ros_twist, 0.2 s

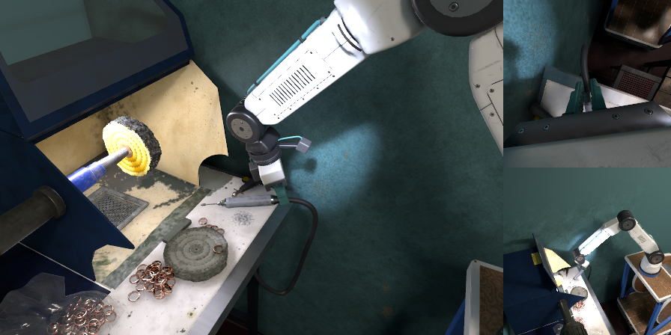R 750 -227 80, -28 -18 -94, -53 85 0, 14. Camera 514 396 629, 37 -73 -58, -89 -46 0

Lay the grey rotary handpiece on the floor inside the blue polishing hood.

twist: {linear: {x: -0.020, y: -0.037, z: 0.080}, angular: {x: 0.01, y: -0.02, z: 0.70}}
gripper: {position: 0.000}
